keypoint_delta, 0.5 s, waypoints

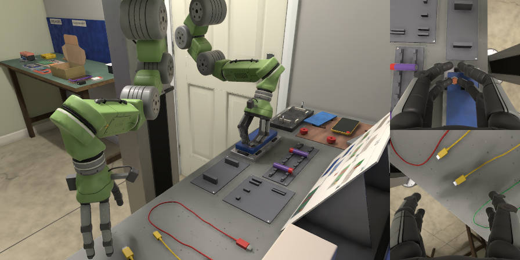R -211 454 473, 4 100 0, 10 0 -100, 126, tips 18 -74 147, 18 74 147, -18 74 147, -18 -74 147. L 177 471 868, -29 90 -34, -76 0 65, 7, tips 19 12 147, 18 -11 147, -18 -12 147, -18 12 147. Base. Camera 537, -1 44 90, 100 3 0

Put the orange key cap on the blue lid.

R500500500500500500500500500 L500500500495500504505500495t500504500i500495500m500502498r500498498
